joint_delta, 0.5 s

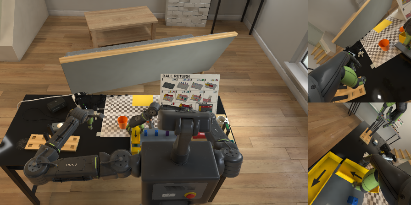R joints 72 1 -87 75 85 -52 -22, 430 176 111, 0 1 -100, -1 100 1, 46, tips 15 15 124, 24 76 125, 6 76 125, -10 43 56, -22 42 51. L joints 103 97 -102 121 72 -58 29, 403 423 226, 1 0 -100, -100 0 -1, 19, tips 15 -23 124, 15 -70 125, 7 -43 74, -10 -40 66, -22 -39 59. Torso joints 383. Base. Camera -424 151 1247, 70 -6 -71, -4 -100 5

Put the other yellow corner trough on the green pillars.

R491500478513457516524485t502532492i498483496m500484495r500500500l501499501 L500500500500500500500499t500500499i500500501m500500500r500500500l500500500 B500500500
